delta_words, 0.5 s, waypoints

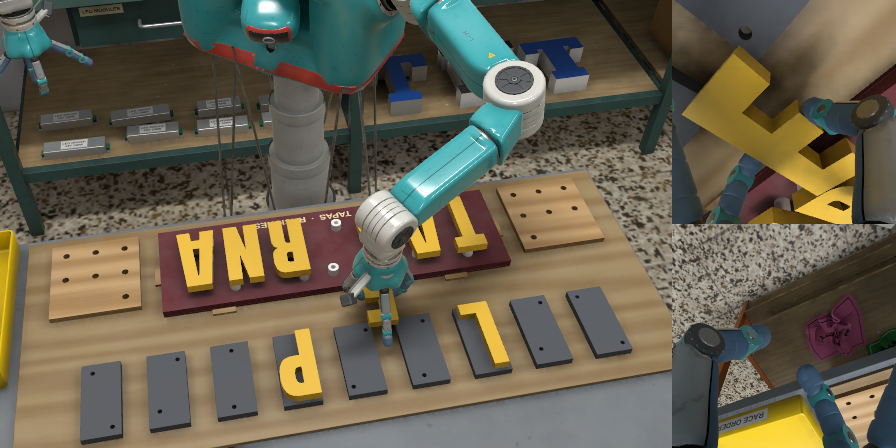R -545 934 1241, 1 100 -3, 51 -3 -86, 30, tips 0 -21 123, 96 0 108, 0 22 123, -96 0 108. L 69 1071 859, -2 98 18, -99 1 -15, 39, tips 0 25 121, 91 0 113, 0 -28 122, -91 0 113. Base. Camera 1115, 0 73 69, 100 0 0

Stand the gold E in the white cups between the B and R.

R right 0 tipaway 0 close 1t500500500i500500500m500500500r501500501 L left 23 up 48 away 34 tipaway 0 close 15t500467477i489500507m500546462r511500506 B500500500
